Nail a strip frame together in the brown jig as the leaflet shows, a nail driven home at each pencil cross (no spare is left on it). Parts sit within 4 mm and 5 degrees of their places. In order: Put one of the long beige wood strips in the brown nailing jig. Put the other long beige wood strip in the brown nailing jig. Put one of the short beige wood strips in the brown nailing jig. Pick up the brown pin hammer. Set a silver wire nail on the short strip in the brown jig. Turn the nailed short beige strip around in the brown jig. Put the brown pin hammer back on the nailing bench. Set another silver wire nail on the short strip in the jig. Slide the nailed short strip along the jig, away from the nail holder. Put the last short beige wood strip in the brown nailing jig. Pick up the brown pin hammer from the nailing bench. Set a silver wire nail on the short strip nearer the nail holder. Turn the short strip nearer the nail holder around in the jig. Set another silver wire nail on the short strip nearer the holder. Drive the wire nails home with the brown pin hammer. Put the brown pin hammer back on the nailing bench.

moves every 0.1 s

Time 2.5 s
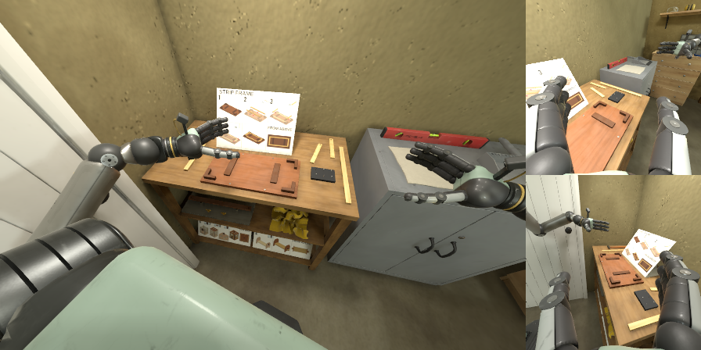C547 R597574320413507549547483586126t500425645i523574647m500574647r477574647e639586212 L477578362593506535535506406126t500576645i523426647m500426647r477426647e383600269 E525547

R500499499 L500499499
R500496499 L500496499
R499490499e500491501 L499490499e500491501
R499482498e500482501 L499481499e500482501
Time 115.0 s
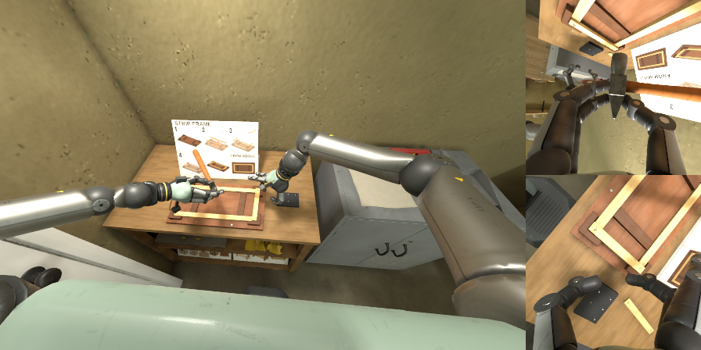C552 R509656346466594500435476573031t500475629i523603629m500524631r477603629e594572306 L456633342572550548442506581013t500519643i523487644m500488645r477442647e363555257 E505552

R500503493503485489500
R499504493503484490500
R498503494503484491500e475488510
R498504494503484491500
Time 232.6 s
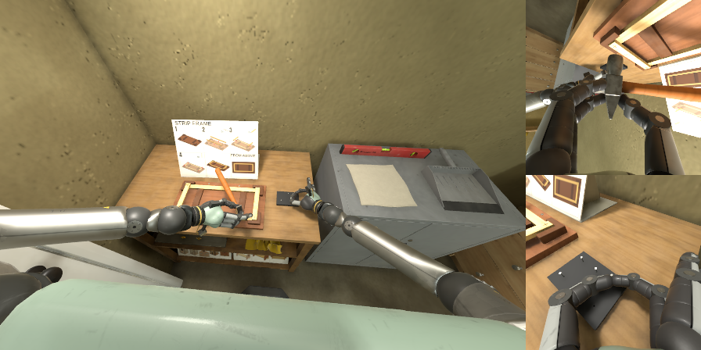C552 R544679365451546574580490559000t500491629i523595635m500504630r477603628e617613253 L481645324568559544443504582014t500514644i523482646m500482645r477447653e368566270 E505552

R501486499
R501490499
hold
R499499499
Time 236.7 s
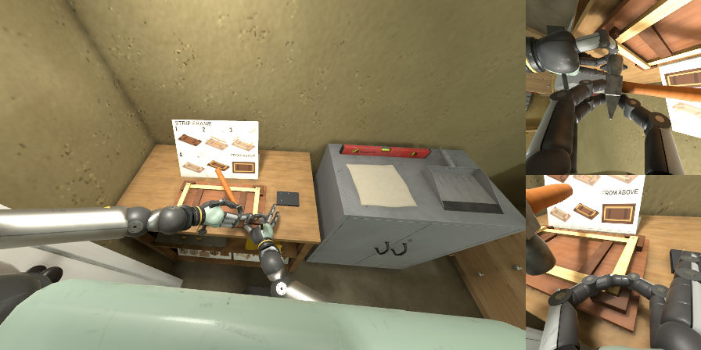C552 R496674332470531590595500532000t500491629i523595635m500504630r477603628e580634230 L481645324568559544443504582014t500514644i523482646m500482645r477447653e369566271 E505552

R502504498
R501505499
R501505499
R501504499502500500500i500503498r500499501
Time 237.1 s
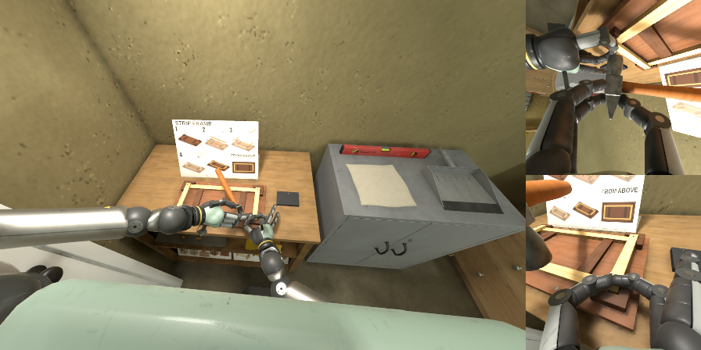C552 R496676333470530590595500532000t500491629i523595635m500505630r477603628e580634230 L481645324568559544443504582014t500514644i523482646m500482645r477447653e369566271 E505552

R501502498503500501500
R501502498504500501500
R501502498504500501500i500503498
R501502498504500501500i500503498
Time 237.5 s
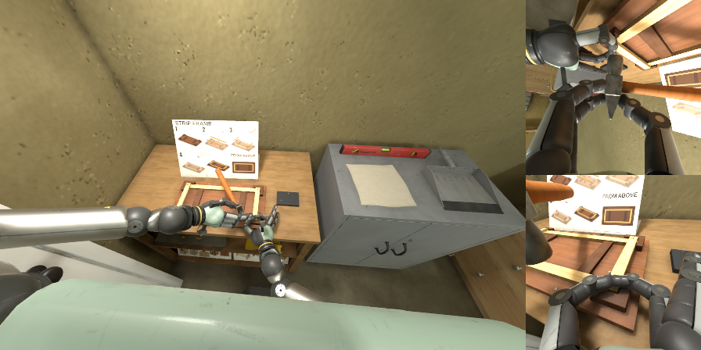C552 R496676332470525592595500531000t500491628i523598633m500503629r477602629e579634229 L481645324568559544443504582014t500514644i523482646m500482645r477447653e369566271 E505552

R501502498503500501500i500503498
R501502499502500501500i500503498
hold
Ri500503498
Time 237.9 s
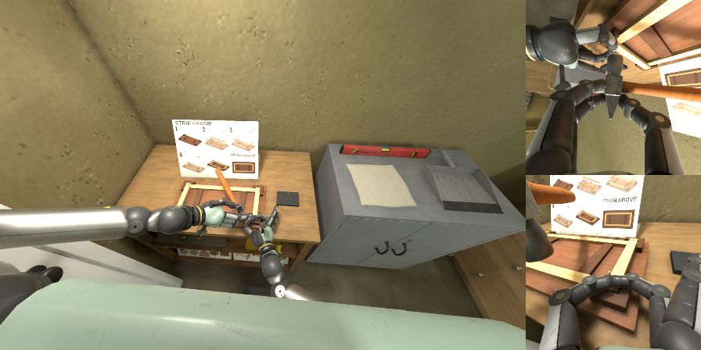C552 R496676332469521593595500531000t500491628i523601631m500503629r477602629e578634229 L481645324568559544443504582014t500514644i523482646m500482645r477447653e369566271 E505552

Ri500503497
hold
R502501498i500503497
R502500498i500503497
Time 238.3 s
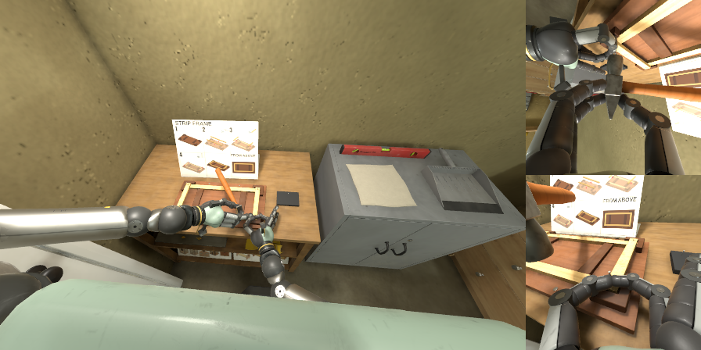C552 R496676332469521593595500531000t500491628i523602630m500503629r477602629e579634229 L481645324568559544443504582014t500514644i523482646m500482645r477447653e369566271 E505552

Ri500503498
R501499499i500503497
hold
R501498499i500500499
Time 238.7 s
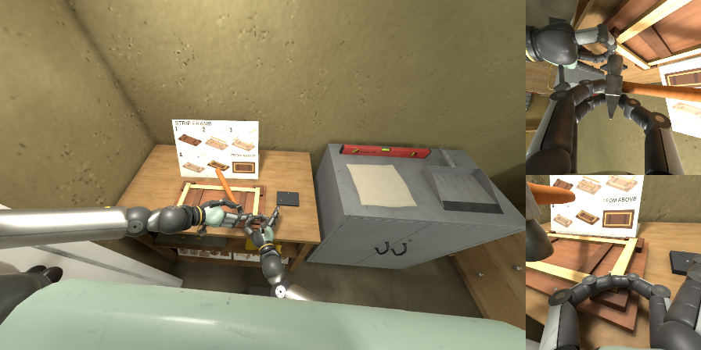C552 R496676332469522593595500532000t500491628i523605627m500503629r477602629e579634229 L482645324568559544443504582014t500514644i523482646m500482645r477447653e369566271 E505552

Ri500499501
R501499499
R501499499 L501499499
R501498499501500501500 L505499501
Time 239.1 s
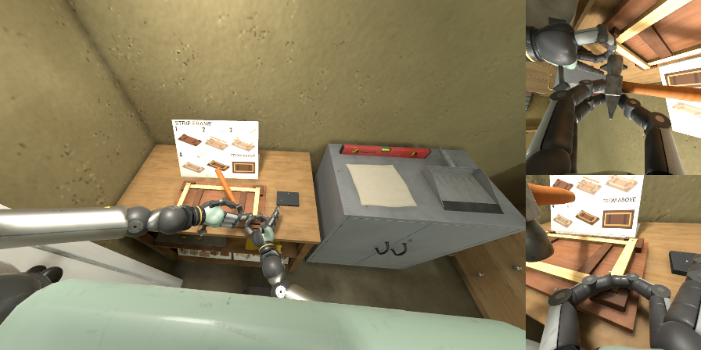C552 R496676332469521593595500532000t500491628i523604628m500503629r477602629e579634229 L482645324568559544443504582014t500514644i523482646m500482645r477447653e369566271 E505552

R501498499502500503500 L510499504500499501500
R501499499503500504500 L512499505500499502500
R501499499504500505500e498501503 L511499505500499502500
R501499499505500506500 L510500504
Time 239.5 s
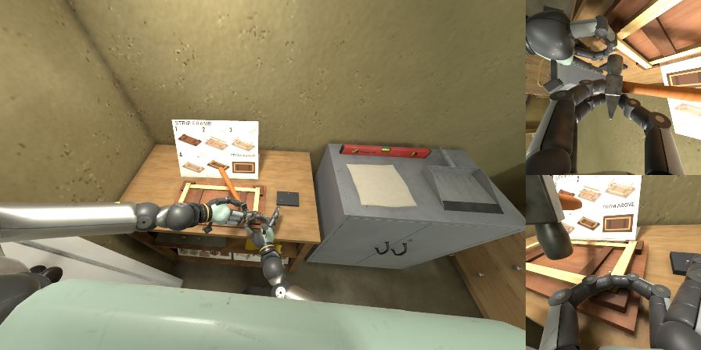C552 R496675332468515594595505532000t500491628i523604628m500503629r477602629e578634229 L486646327566560545442503581014t500514644i523482646m500482645r477447653e371568275 E505552

R500499499505500505500 L509499504500499501500
R500499499504501505500 L506498502
R501499499504501505500 L502498500501500501500
R501500499504500504500 L501499498
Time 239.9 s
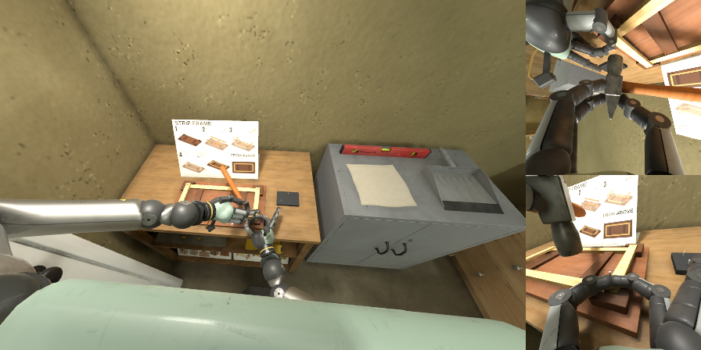C552 R496675332468507594594509531000t500491628i523604628m500503629r477602629e576635228 L488646328565561545441502581014t500514644i523482646m500482645r477447653e373569278 E505552

R501500498503500503500
R501500499
hold
hold
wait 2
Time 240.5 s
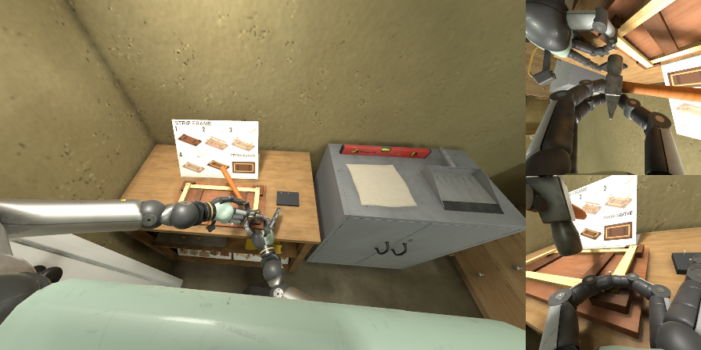C552 R496675332468505595594511531000t500491628i523604628m500503629r477602629e575635228 L488646328565561545441503581014t500514644i523482646m500482645r477447653e373569278 E505552

L506505502501499499500
L512512506502499498500e511511513
L516517509502499497500
L517517510503499497500
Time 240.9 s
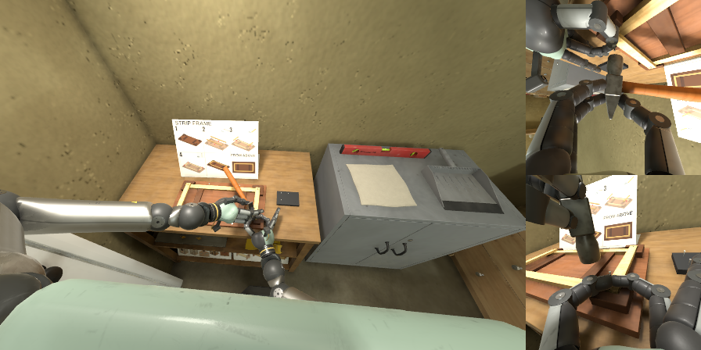C552 R496675332468505595594511531000t500491628i523604628m500503629r477602629e575635229 L492650331566558547441503580014t500514644i523482646m500482645r477447653e377574282 E505552

L511514505502499498500
L504510501
L500507498
L500506497
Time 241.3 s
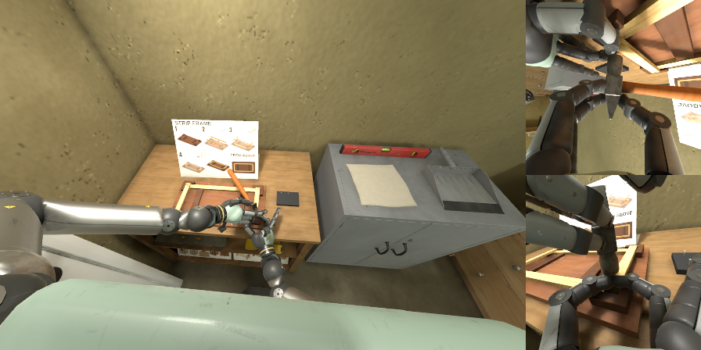C552 R496675332468505595594511531000t500491628i523604628m500503629r477602629e575635228 L495656333567556549440503580014t500514644i523482646m500482645r477447653e380578284 E505552

L500503498
hold
hold
L502495500
